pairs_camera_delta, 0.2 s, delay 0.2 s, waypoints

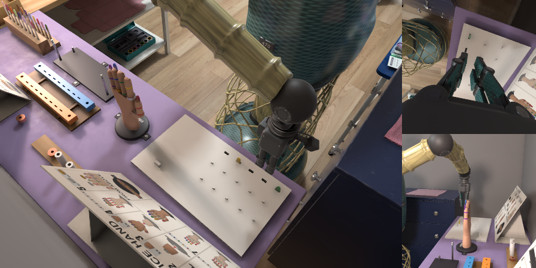R 172 69 780, -2 57 82, -65 62 -45, 18. Camera 1628, 2 -57 -82

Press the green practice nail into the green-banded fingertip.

position x=+52 y=+56 z=+29 rotation rx=+0.0 ry=-0.3 rz=-0.2
